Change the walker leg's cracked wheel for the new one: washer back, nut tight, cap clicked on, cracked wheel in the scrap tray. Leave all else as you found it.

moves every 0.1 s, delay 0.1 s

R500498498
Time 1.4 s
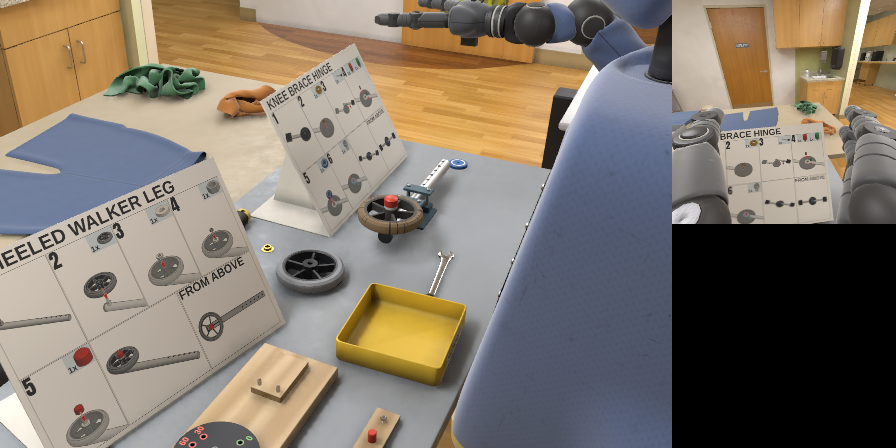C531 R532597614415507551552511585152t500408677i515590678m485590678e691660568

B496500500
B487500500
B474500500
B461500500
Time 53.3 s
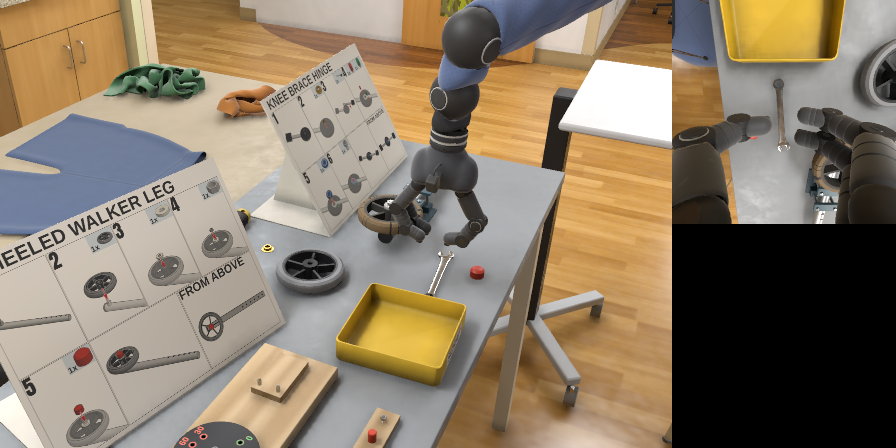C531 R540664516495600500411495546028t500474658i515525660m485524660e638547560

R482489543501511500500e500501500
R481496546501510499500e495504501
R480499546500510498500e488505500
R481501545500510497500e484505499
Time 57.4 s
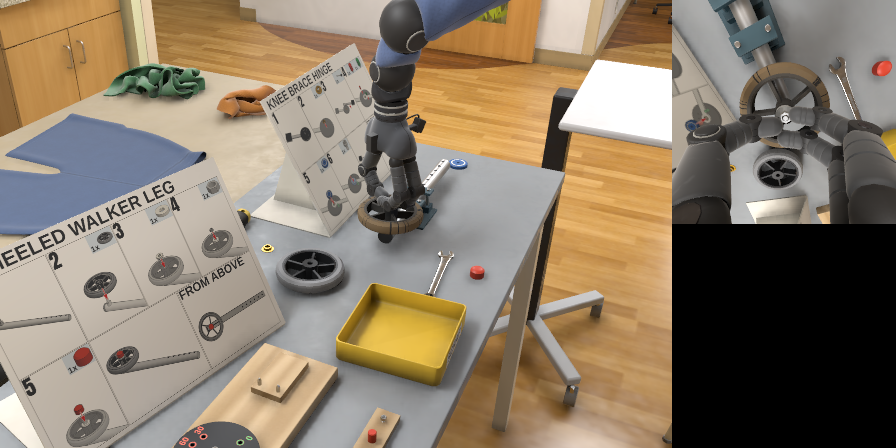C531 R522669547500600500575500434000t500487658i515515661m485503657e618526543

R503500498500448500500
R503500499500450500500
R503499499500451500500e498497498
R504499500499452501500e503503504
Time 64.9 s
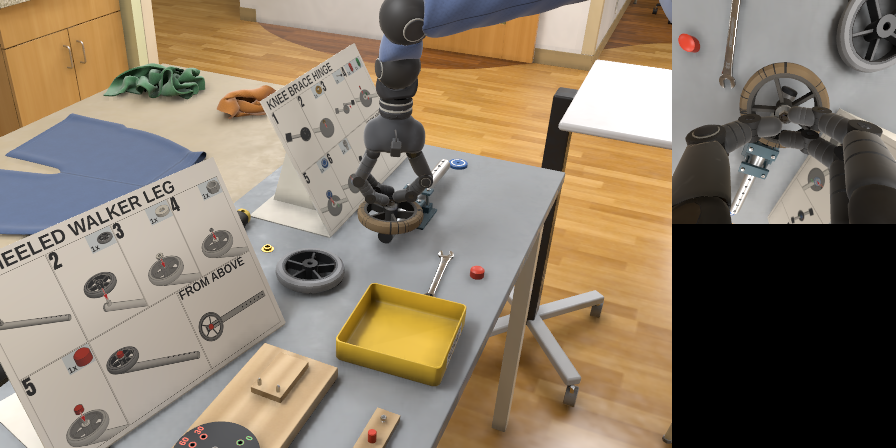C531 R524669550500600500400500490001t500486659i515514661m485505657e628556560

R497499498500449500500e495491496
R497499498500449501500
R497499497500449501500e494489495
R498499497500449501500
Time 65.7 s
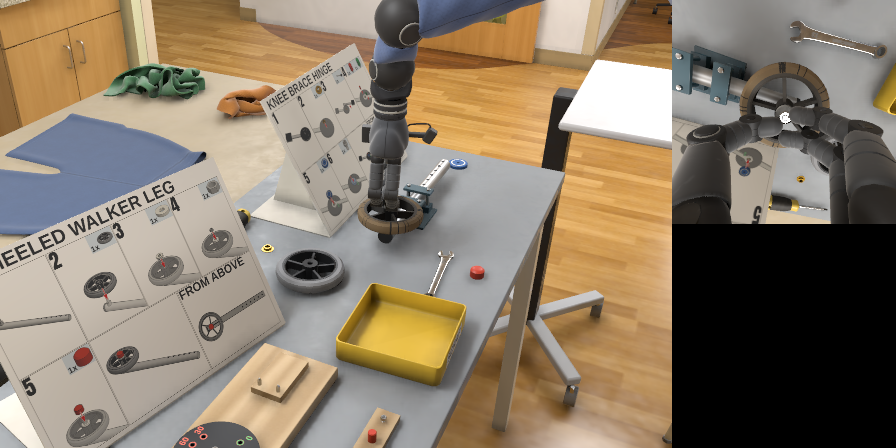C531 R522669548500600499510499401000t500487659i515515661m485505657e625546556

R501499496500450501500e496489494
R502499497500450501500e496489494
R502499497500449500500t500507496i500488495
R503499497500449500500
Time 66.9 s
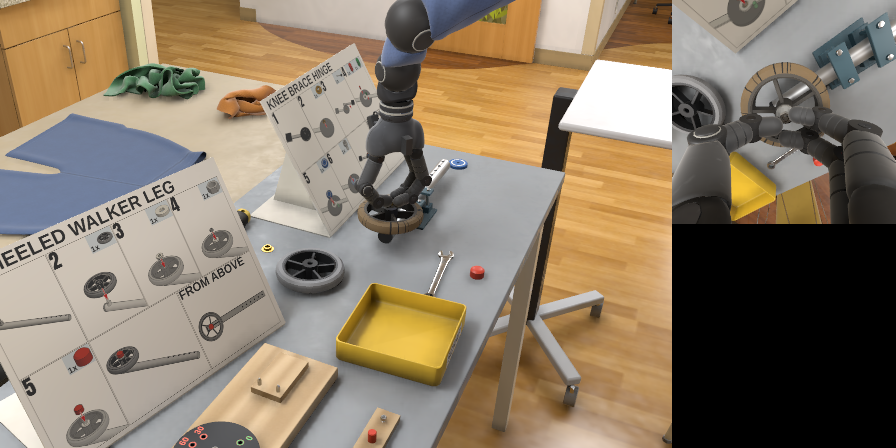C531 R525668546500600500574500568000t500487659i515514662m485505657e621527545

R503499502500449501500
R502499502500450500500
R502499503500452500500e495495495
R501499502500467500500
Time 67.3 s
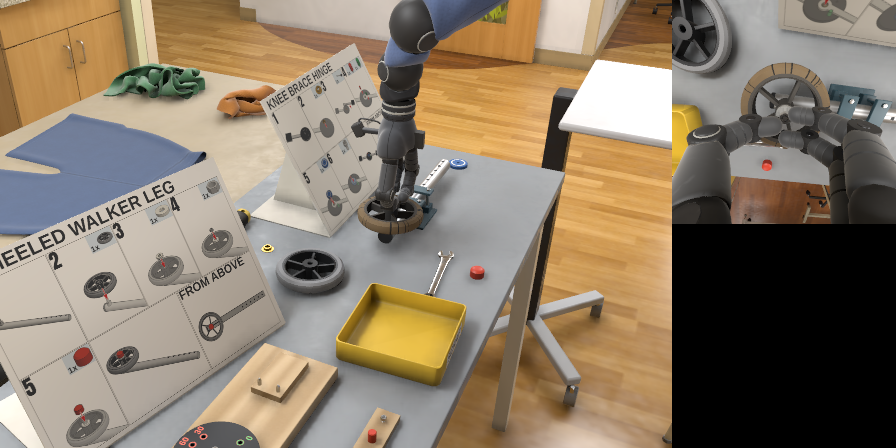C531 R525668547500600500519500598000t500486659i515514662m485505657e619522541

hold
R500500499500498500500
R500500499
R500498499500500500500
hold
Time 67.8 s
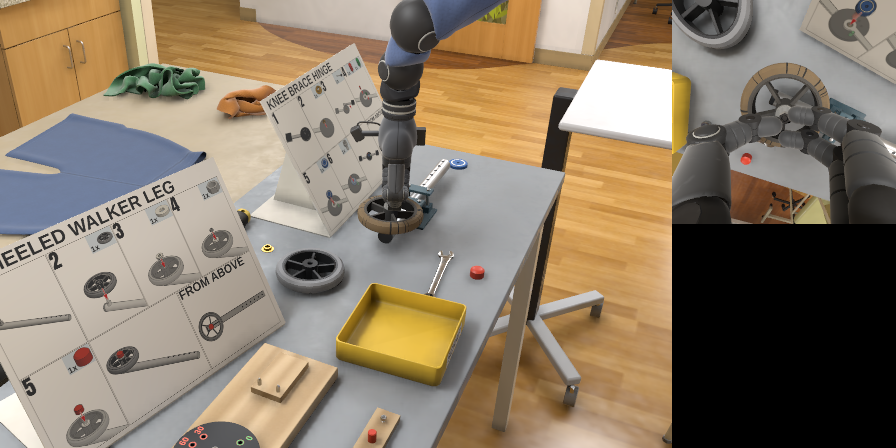C531 R525668548500600500506500600000t500486659i515514662m485505657e619521540

hold
hold
R500498499500500500500
hold
hold
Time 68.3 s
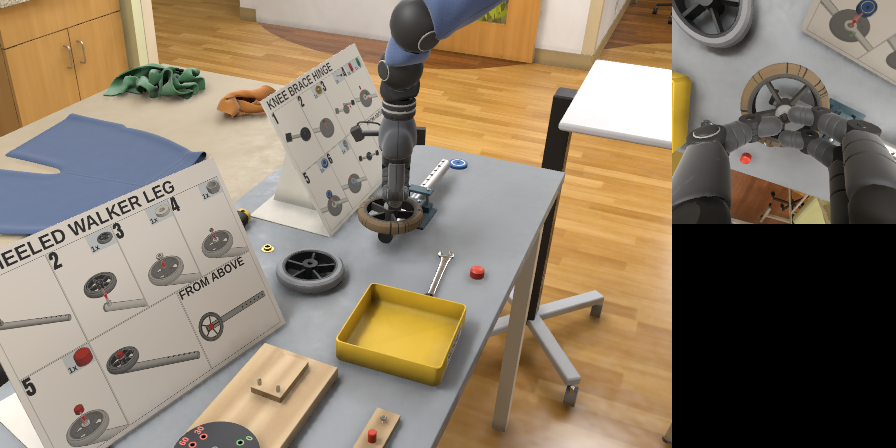C531 R525668548500600500506500600000t500486659i515514662m485505657e619521540

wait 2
R500499499500503500500t500504497i500494496e500507505
R500500499500505500500t500501500i500499500e502512508
R500500499501511500500t500499500i500501500m500501500e503512509
R500500498501518500500t500497500i500503500m500503500
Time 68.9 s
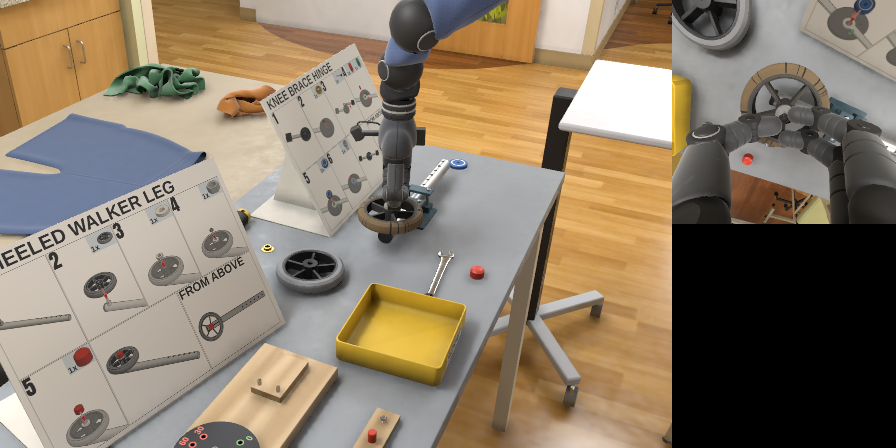C531 R525668548500600500516500599002t500485659i515514662m485505657e620524542

R499499497500528500500t500496500i500505500m500505500
R499499496500536499500t500495500m500508501
R498498496500544499500t500498499i500502499m500508502
R498498496501549500500i500500499m500507503e502517510
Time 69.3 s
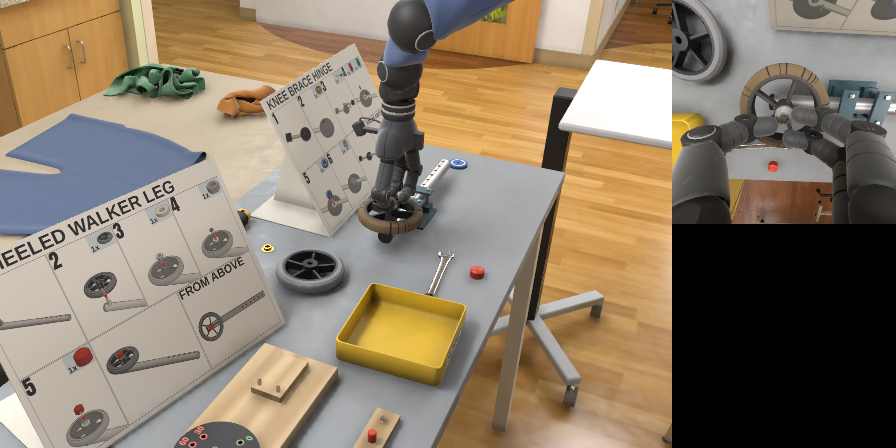C531 R525668547500600500559500581012t500481659i515518661m485512658e622529546

R498499497501551500500e503517510
R497499497500551500500
R496498498500551500500
R497499499500551499500e499517508
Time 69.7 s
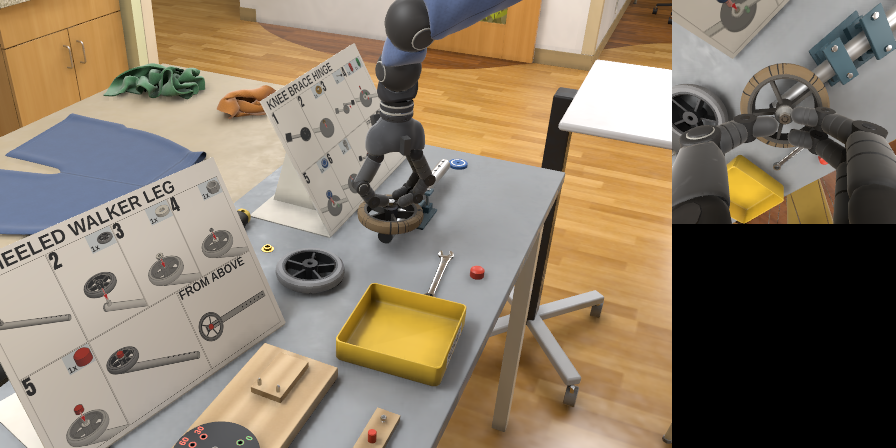C531 R524668546500600500599500511013t500481658i515518661m485516660e624535551

R497499499501551499500m500501500
R497499499501551499500
R497498500500551500500e500517508
R498498501500551500500
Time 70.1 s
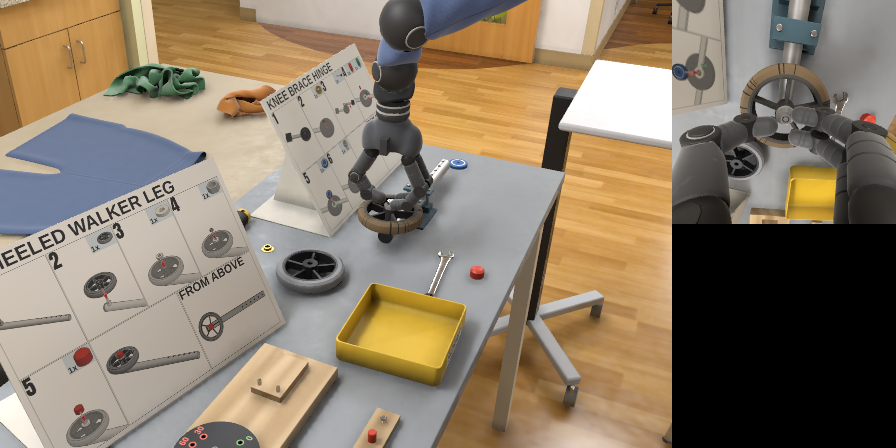C531 R522668547500600499580500440013t500481658i515518661m485517660e624541553

R498498501500552500500
R499499502501551499500e499516506
R499499502500551499500
R499498501500551499500e500513505
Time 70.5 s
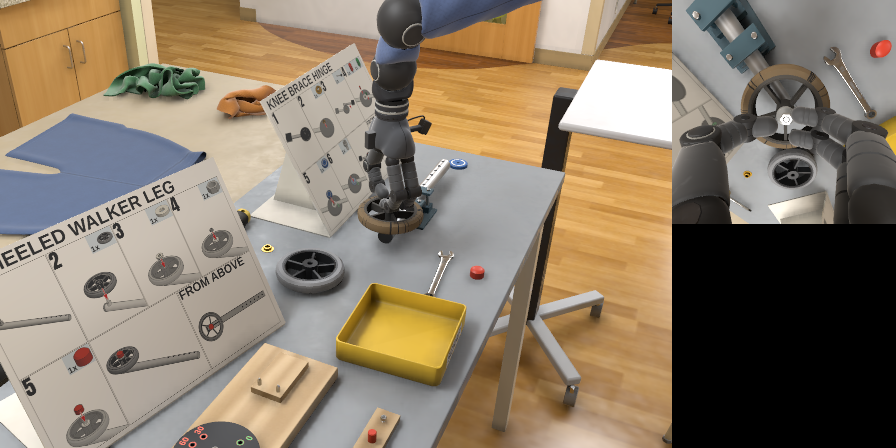C531 R522668548500600500528500404014t500481658i515518661m485517660e625547556

R501499502500552499500
R500499502501551500500
R502499502501551500500e503515506
R503499501500551499500
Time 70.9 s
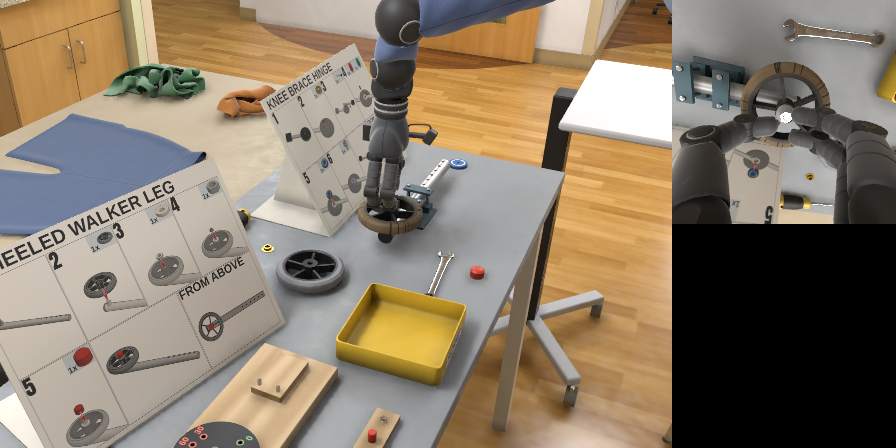C531 R522668549500600500447500415014t500481658i515518661m485517660e627553559

R502498501500551499500e501511504
R502499500501550499500
R503498499501549500500
R504499499500549500500e505513505
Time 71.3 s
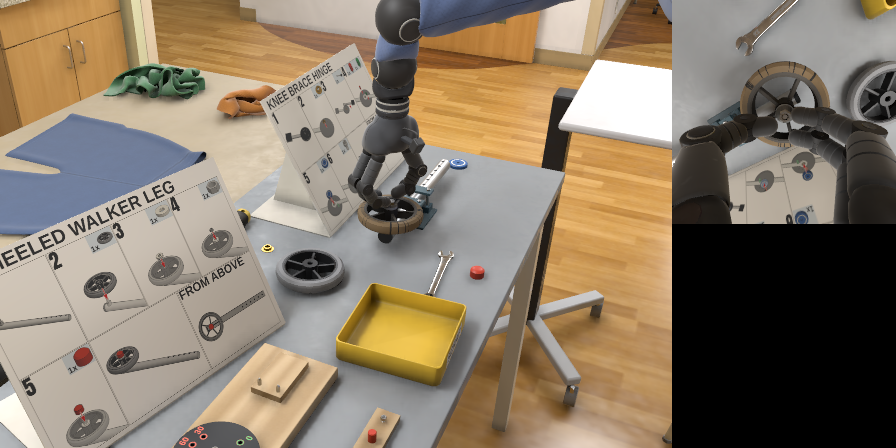C531 R523668550500600500404500472014t500481658i515518661m485517660e628557561

R504499499500550500500e503511504
R503498498500550499500e501510503
R503498497500549499500
R503499497501549500500
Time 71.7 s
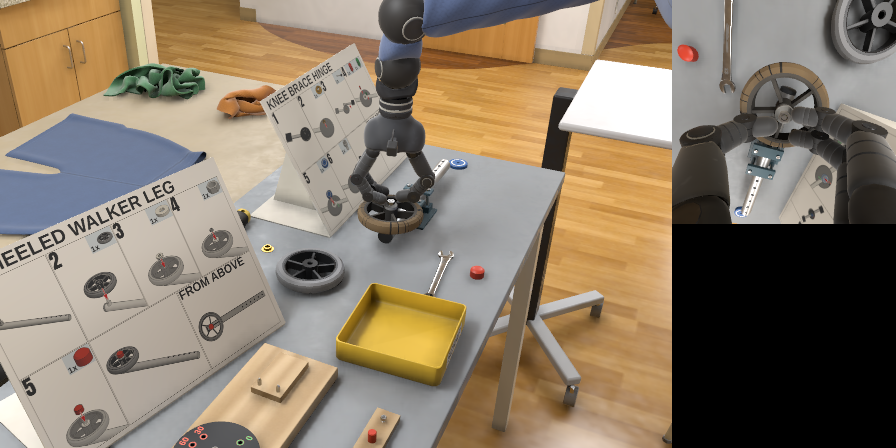C531 R524668550500600500406500534014t500481658i515518661m485517660e630561562

R502499497501542500500e502510503
R501498498500523500500
R500498498
hold
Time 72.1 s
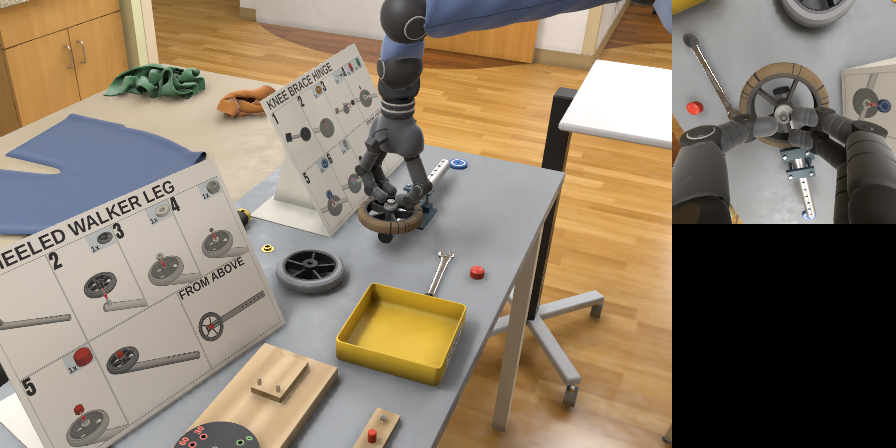C531 R525668549500600500426500567014t500481658i515518661m485517660e630563563

hold
R500498499500499500500t500505500i500494499m500495500e498497499
R500498498500498500500e498493498
R500498498500497500500
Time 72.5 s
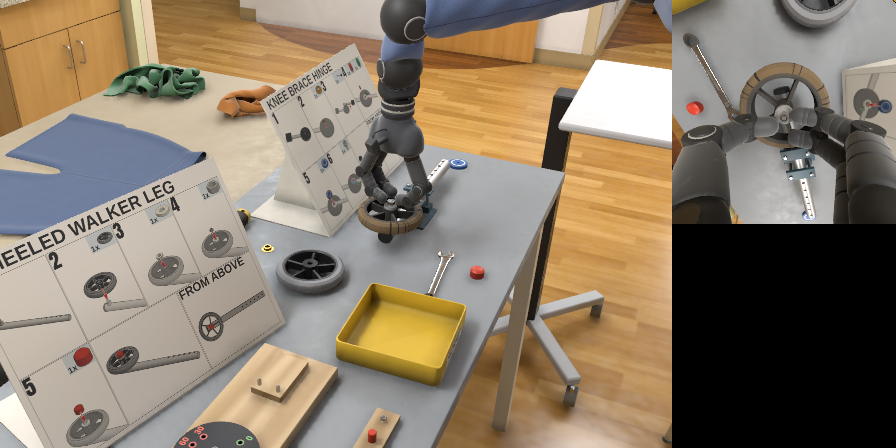C531 R525668549500600500425500566006t500485659i515513660m485513660e630561562

R500499498500496500500t500499500i500495500m500495500
R500499499500496500500i500499500m500495500
R500499499500496500500m500495500
R500499498500491500500t500502499i500498498m500500499
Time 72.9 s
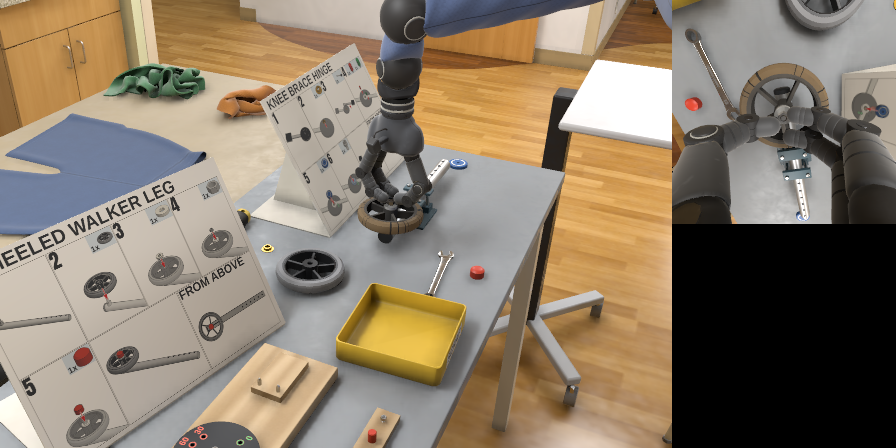C531 R525668550500600500421500561004t500484658i515513660m485508660e630561562

R500499499500483500500t500505498i500495498m500499499
R499498499500473500500t500508496i500493496m500497497e497496498
R499498500500465500500i500492496
R498499500500457501500t500508496i500491496m500496498e496493497
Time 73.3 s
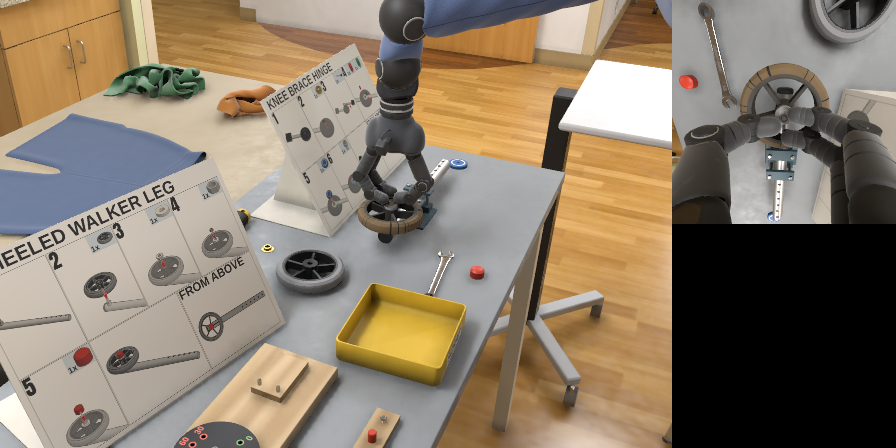C531 R524668550500600500403500522001t500486658i515514660m485505657e629559561

R497499500500452501500i500490496
R497499499500450501500
R497499499500449500500i500489495e494492496
R497499498500449500500
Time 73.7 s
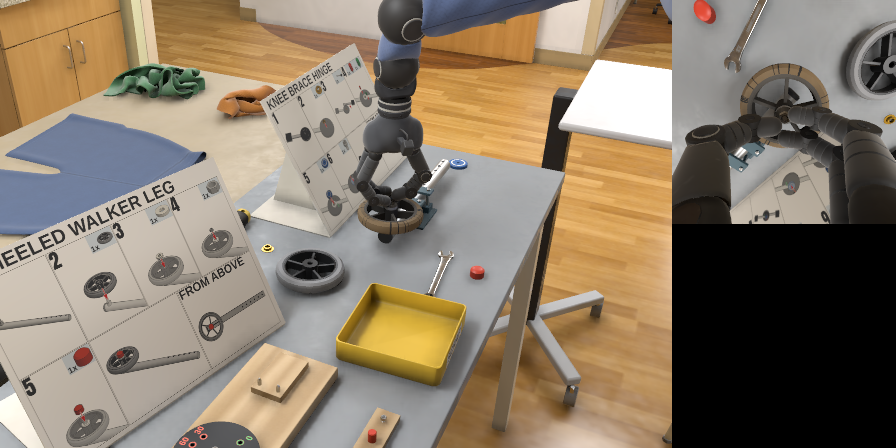C531 R523668550500600499412500452000t500486658i515514661m485504656e628555560

R497499498501449501500e494487494
R497499497500449501500
R498499497500449501500
R498499497500449500500e494490495
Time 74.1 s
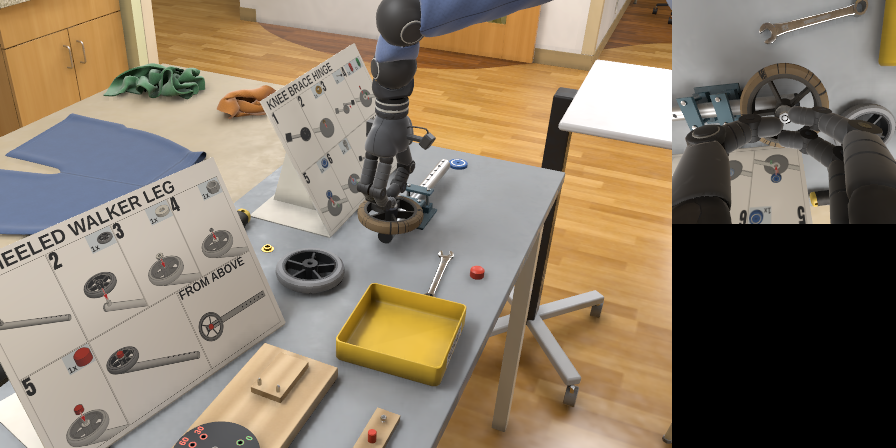C531 R522668549500600499468499405000t500486658i515514661m485503656e626550557

R499499496500449500500
R499499496500449501500e495488494
R500499496500449501500e497488494
R501499496500449501500e496488494
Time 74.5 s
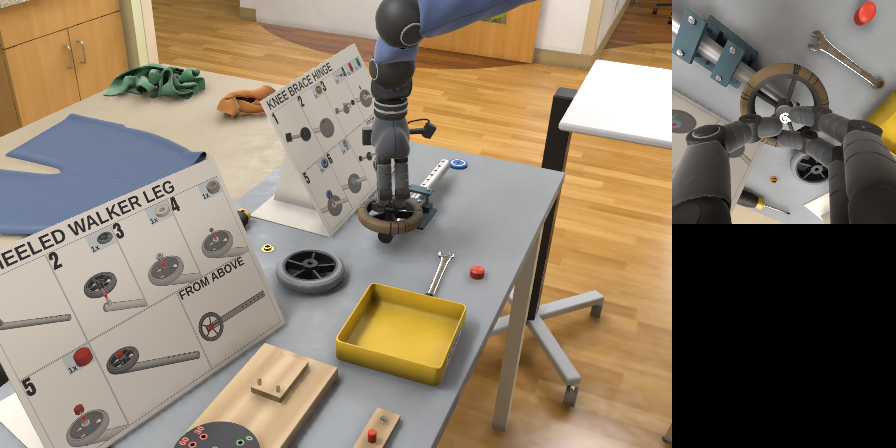C531 R522668548500600499531500405000t500487658i515514661m485503656e624543554

R501499496500449501500e496489494
R502499496500449501500e496489494
R502499497500450501500e496488493
R503499497500449500500
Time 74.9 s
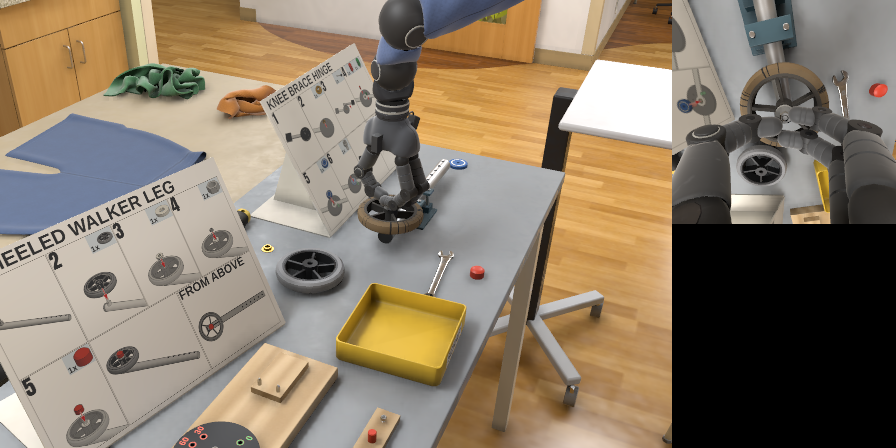C531 R523668546500600499587500451000t500487658i515514661m485503656e623537551

R503499498500449500500
R503499498500449501500e496488493
R503499499500449501500
R503499500500449501500
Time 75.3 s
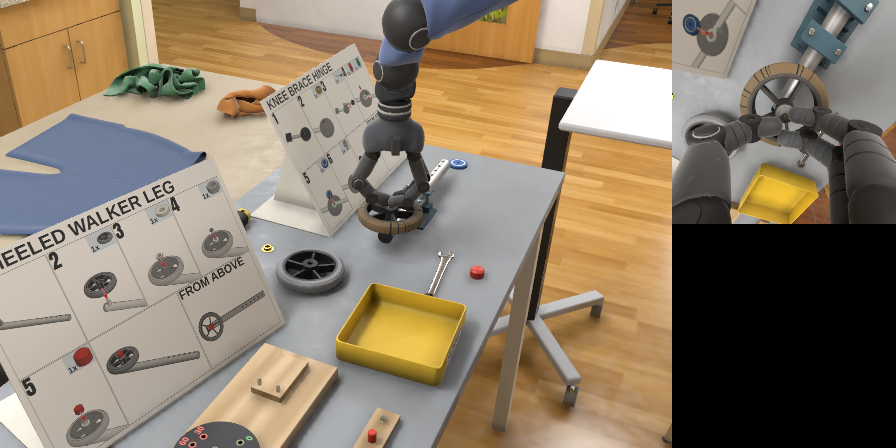C531 R524668546500600500595500531000t500486658i515514661m485503656e622531548

R503499500500449501500e495487490
R503499501500449501500
R503499501500450500500
R502499502500450500500e491488490
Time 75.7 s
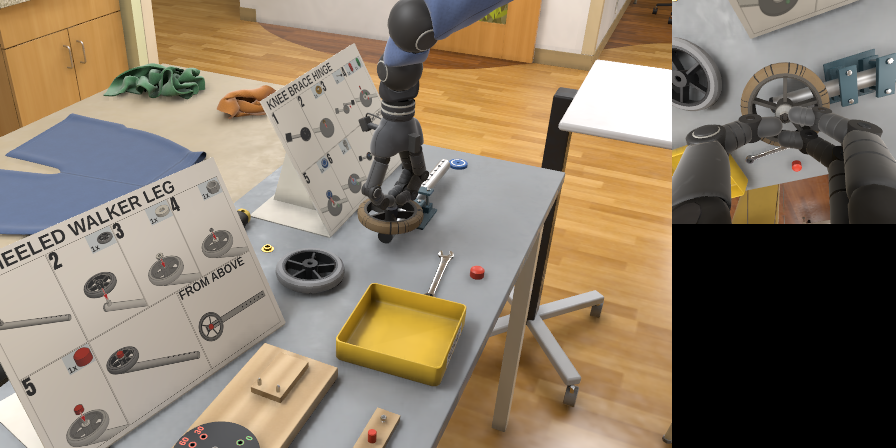C531 R525668547500600500549500587000t500486658i515514661m485503656e621525543

R501499502500451500500
R501499501500462500500e496497497
R500499500500481500500
hold
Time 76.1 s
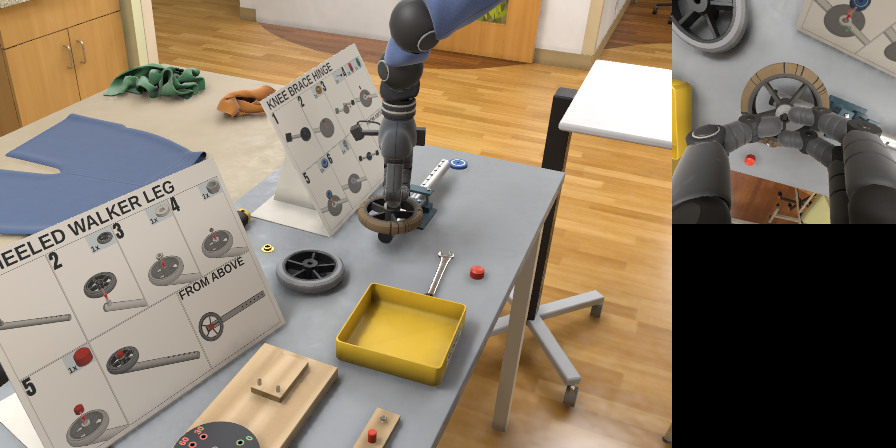C531 R525668548500600500507500600000t500486659i515514661m485503656e619522541

hold
R500498498500500500500
hold
Rt500508496i500488494m500499500
hold
Rt500507496i500489494
R500499499500501500500t500503498i500495498e500507505
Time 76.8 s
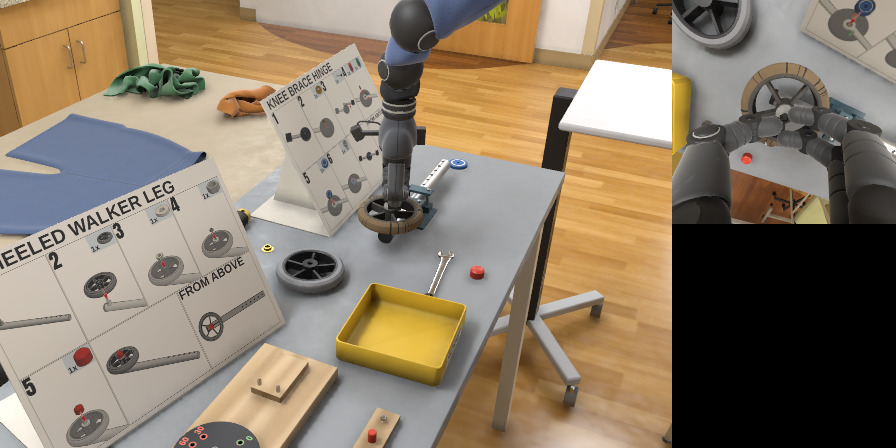C531 R525668548500600500507500600000t500486659i515514662m485503656e619521541

R500500499500503500500t500499500i500500499m500501500e502511508
R500500499500509500500t500498500i500502500m500503500e503512509
R500500498500516500500t500496500i500504500m500504500
R499499497500525500500t500495500i500505500m500505500
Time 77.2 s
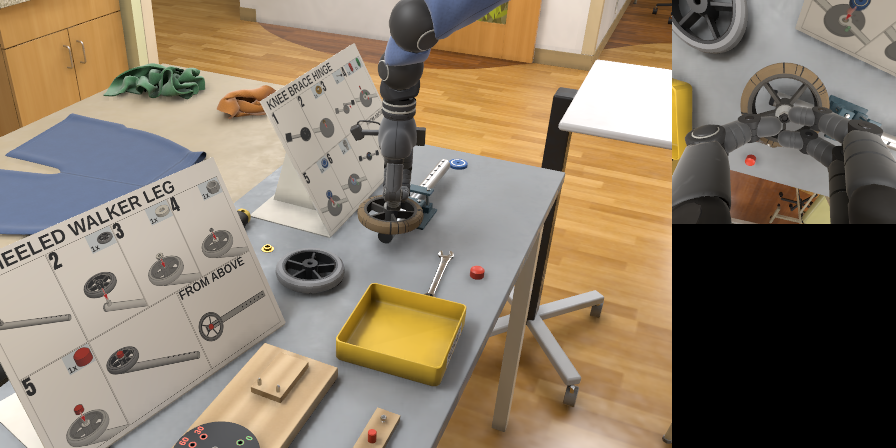C531 R525668547500600500524500597005t500483659i515516661m485506656e621525543

R499499496500534500500i500503500m500509502
R498498496501542499500t500499500i500500499m500509503
R498498497501548499500m500507503e501516509
R497499497500550499500m500504502
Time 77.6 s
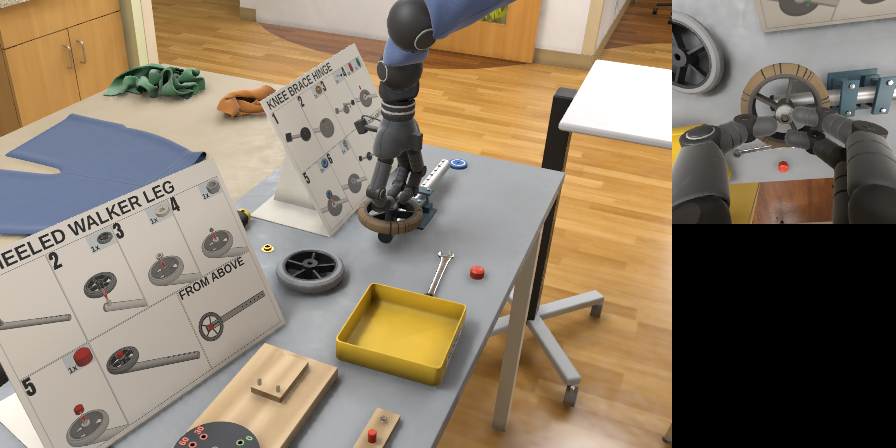C531 R525668547500600500570500571012t500481659i515518661m485514659e622530547

R497499497500551500500
R497498498501551500500e502516509
R497499499501551499500
R496498499501551499500
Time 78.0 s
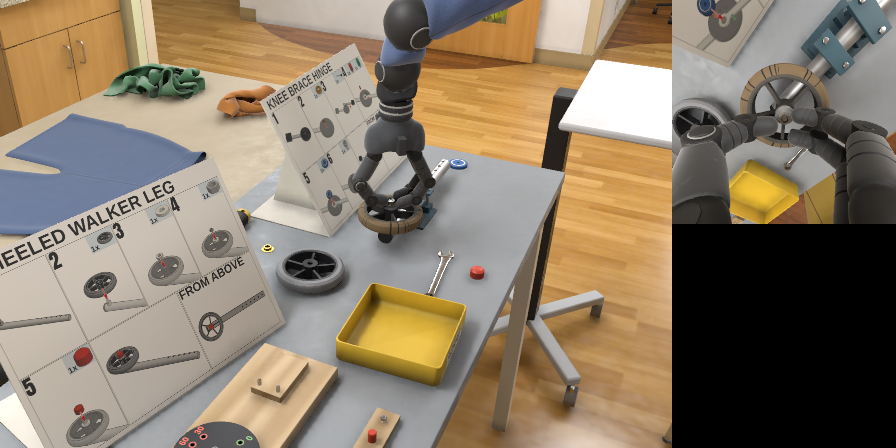C531 R523668546500600500600500505013t500481659i515517660m485516660e624536551

R497499499500551500500m500501500e501518509
R498499500500551500500
R498499501500551500500
R497499501501551499500e499516506
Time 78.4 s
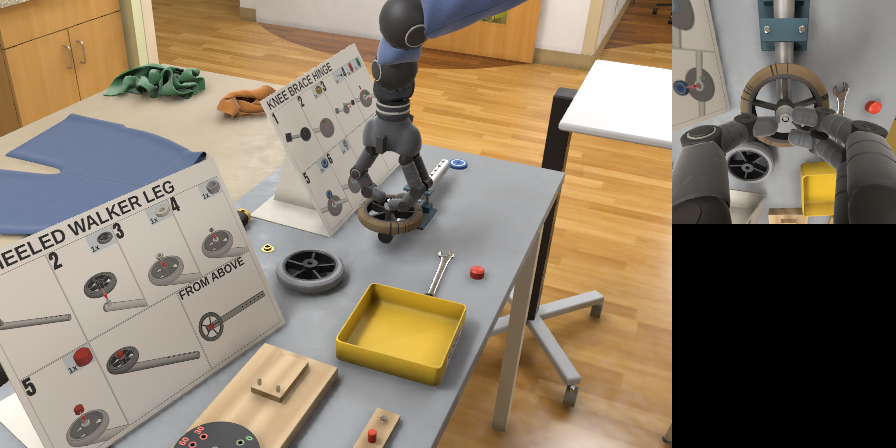C531 R522668547500600499570500429013t500481659i515517660m485517660e625543555

R498498501501551499500
R499498501500551499500e500515506
R500498502500551500500
R501499502501551500500e502514506
